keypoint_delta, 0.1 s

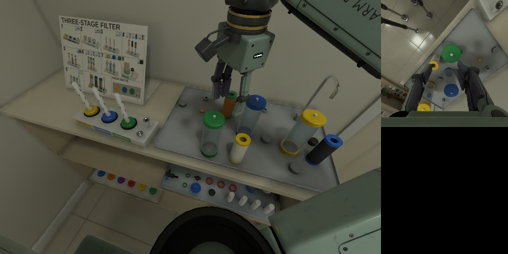R 87 240 292, 0 100 1, -43 -1 90, 56. Base. Head 18 49. Camera 1326, 0 75 66, 100 0 0

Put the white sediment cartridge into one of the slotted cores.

R544516486495500496505501500 B500500500 E500500
